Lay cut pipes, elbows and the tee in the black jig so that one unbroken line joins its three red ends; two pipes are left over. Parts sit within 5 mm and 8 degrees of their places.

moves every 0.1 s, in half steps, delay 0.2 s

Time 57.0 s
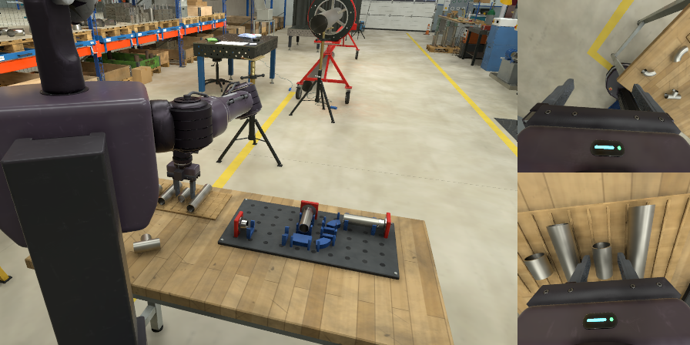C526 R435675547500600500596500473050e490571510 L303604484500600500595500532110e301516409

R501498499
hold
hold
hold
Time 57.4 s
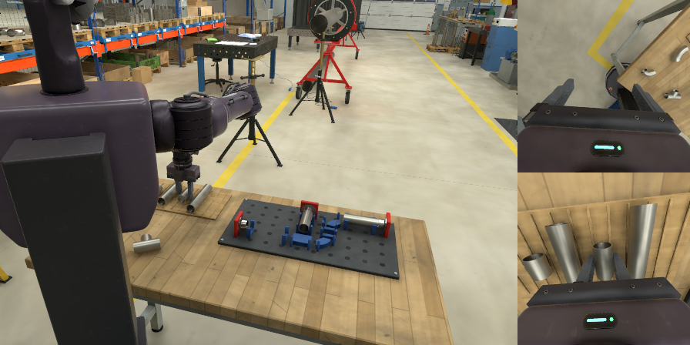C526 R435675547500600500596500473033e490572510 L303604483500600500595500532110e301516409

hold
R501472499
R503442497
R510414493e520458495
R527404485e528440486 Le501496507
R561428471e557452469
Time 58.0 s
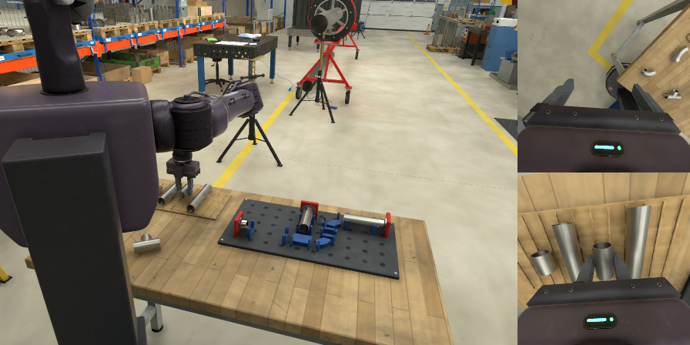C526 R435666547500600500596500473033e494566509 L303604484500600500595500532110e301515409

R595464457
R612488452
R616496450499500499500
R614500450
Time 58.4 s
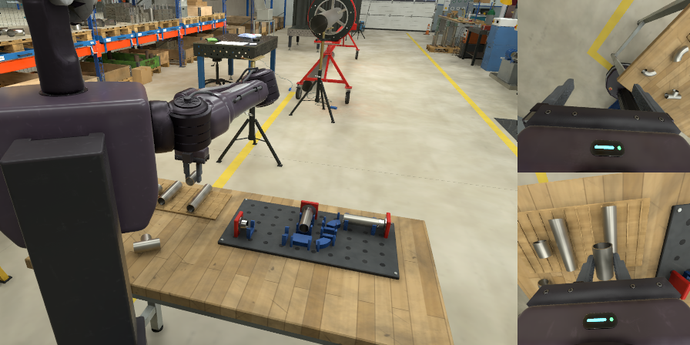C526 R450653540500600501596500473033e511560498 L303604483500600500595500532110e301516409

R611500450
R611498450
R611498447
R612498449
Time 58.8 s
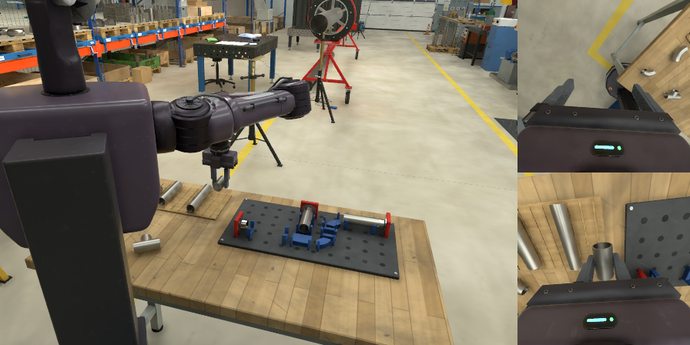C526 R476654530500600500596500473033e528565478 L303604484500600500595500532110e301516409

R611500450
R611500450e526512407
R611500450e519490411
R609498449e511468422 Le501496504
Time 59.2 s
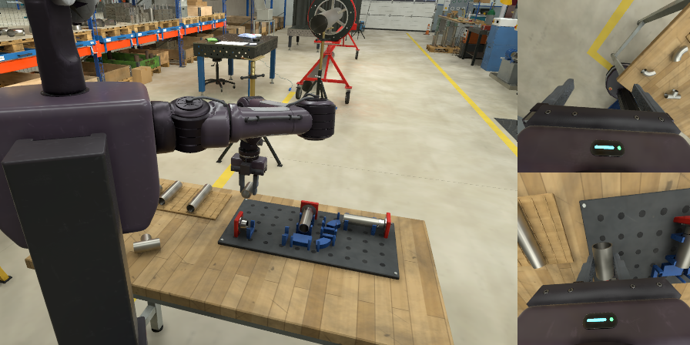C526 R500654519500600500596500473033e537569455 L304604483500600500595500532110e301516409

R609498449e505454431 Le503498503
R611496450e499444442
R612496452e495438455
R609496452e493454467
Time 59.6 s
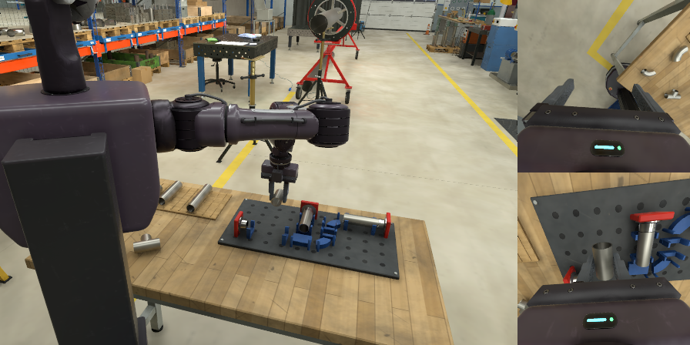C526 R525654508500600500596500473033e539560439 L304604483500600500595500532110e302515410

R609498452 Le496506504
R601504454
R585510458
R554522472
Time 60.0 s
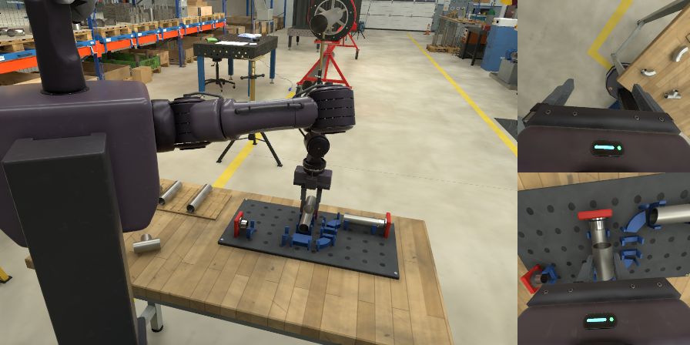C526 R550654498500600500596500473033e537553432 L304604483500600500595500532110e301516410

R524530485
R506520494
R499504499
hold
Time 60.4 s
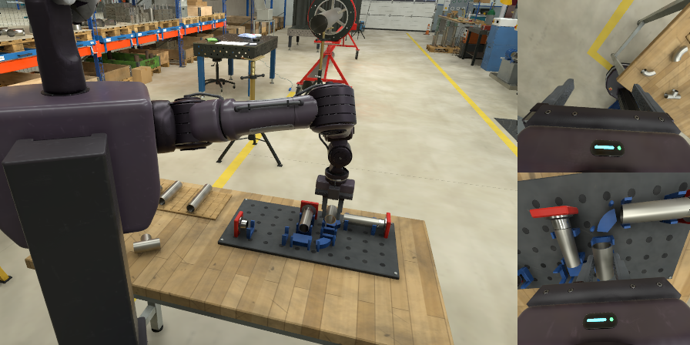C526 R560659494500600500596500473033e537553433 L304604483500600500595500532110e301516410

hold
hold
hold
hold
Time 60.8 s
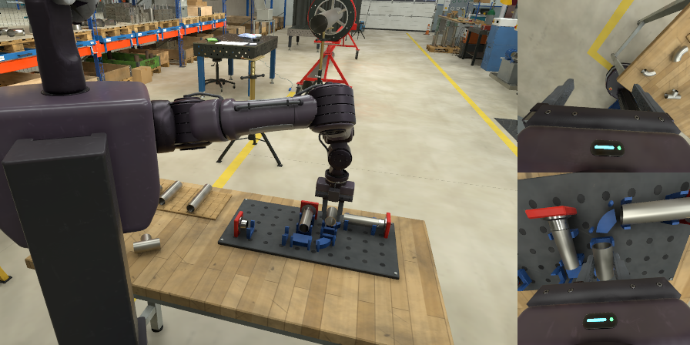C526 R560659494500600500596500473033e537553433 L303604483500600500595500532110e301516410

R496498499
hold
hold
hold
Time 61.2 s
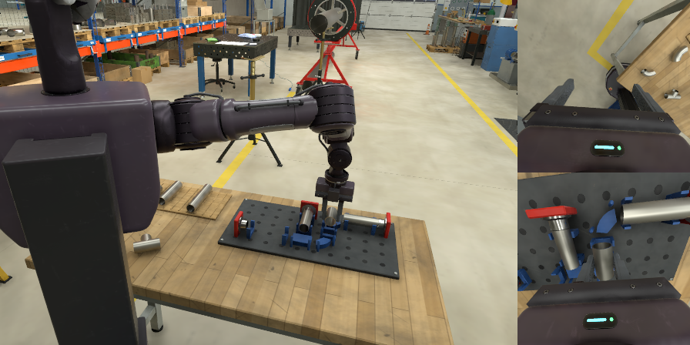C526 R560660494500600500596500473033e537553433 L304604484500600500595500532110e301516410

R500508497
R499518499
R499528499
R497534497
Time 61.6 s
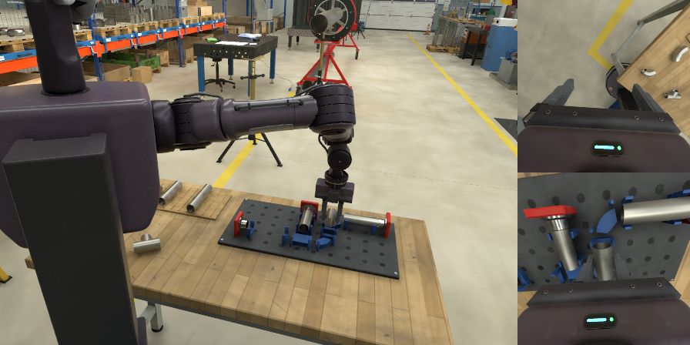C526 R560662494500600500596500473033e538554434 L304604483500600500595500532110e301516410

R499532499
R500526497500498500513
R499516496
R499504496
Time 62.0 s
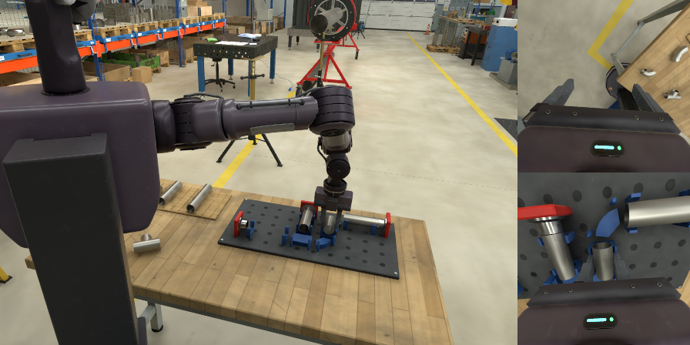C526 R560669494500600500596500474033e538556437 L304604484500600500595500532110e301516410

hold
hold
hold
hold
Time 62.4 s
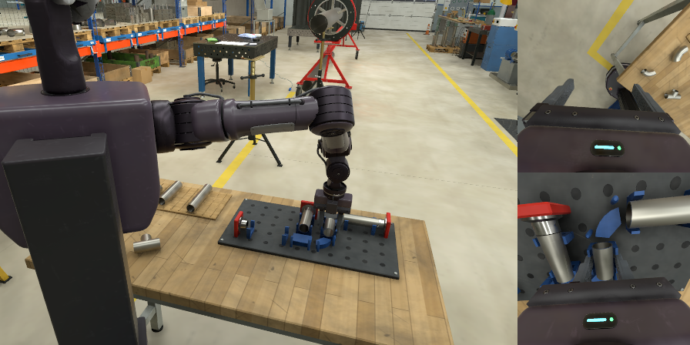C526 R560670494500600500597500474046e538556438 L303604483500600500595500532110e301516410

hold
R499498499
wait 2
R499472499
R494444500
R474426505e496486470
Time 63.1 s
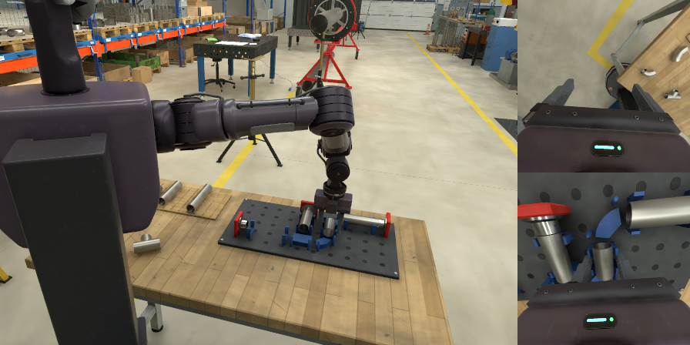C526 R560668494500600500597500474046e538555437 L304604484500600500595500532110e301516410

R446424516500500500504e496490473
R418450530e500500497
R395482541e504510521
R385498548e507518535
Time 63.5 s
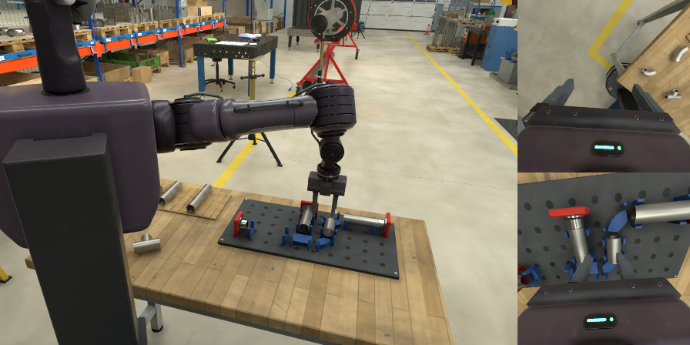C526 R549654498500600500597500474046e537553432 L303604483500600500595500532110e301516410

R386500547
R388498546
R386498541
R386498541
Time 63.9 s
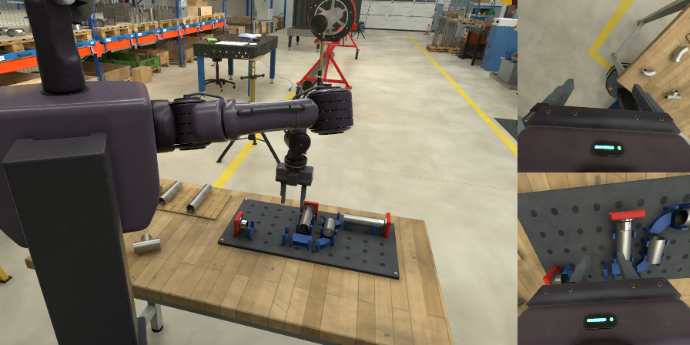C526 R524654509500600500597500474050e538557442 L304604484500600500595500532110e301516410

R386498544
R386498544
R386498544
R386498544
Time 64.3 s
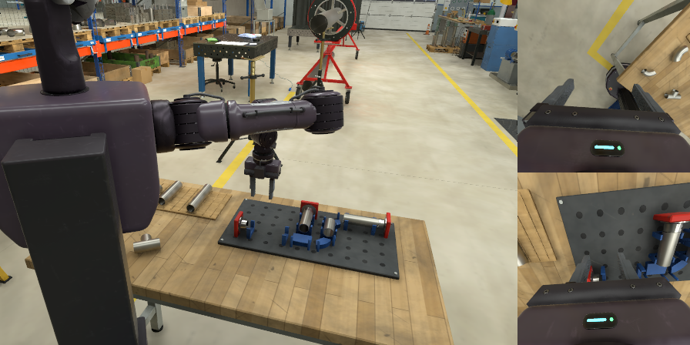C526 R499654519500600500597500474050e536563459 L303604483500600500595500532110e301516410

R386498544
R386498544
R386498544e434518598
R388500543e423506595
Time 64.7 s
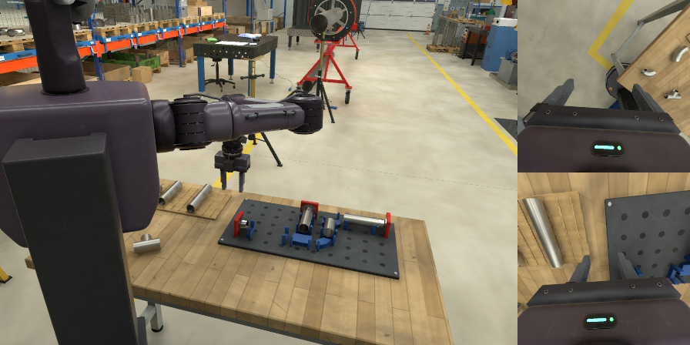C526 R474654529500600499597500474050e527571481 L303604484500600500595500532110e301516409

R389498544e419488588
R386500541501502501500e407474585
R388496546e400462575
R388496543e386454567 Le500494508
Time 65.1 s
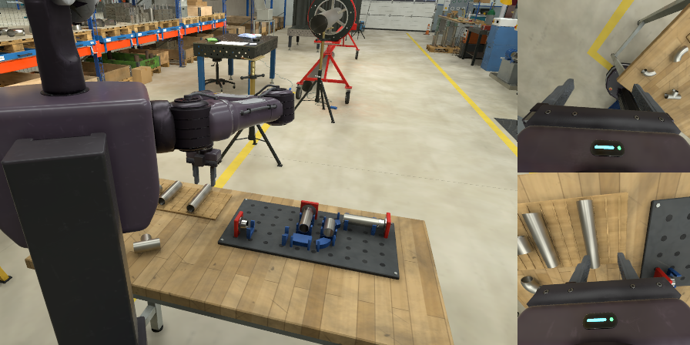C526 R449654539500600500596500473050e509569500 L303604483500600500595500532110e301516409

R392502541e378454555
R408520537e394482540
R428538529
R460546514500500500500
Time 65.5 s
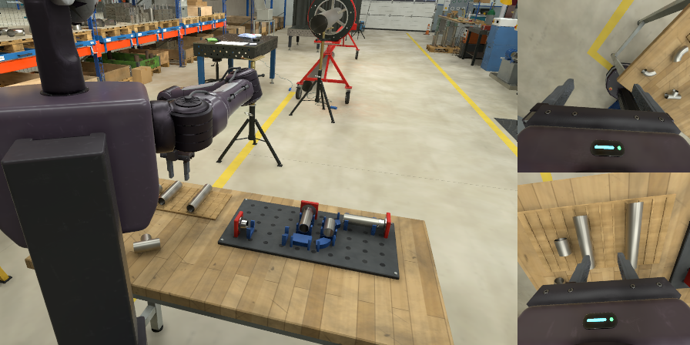C526 R428655548500600500596500473050e490561510 L303604483500600500595500532110e301516409

R487540504
R500522500
R503506497
hold
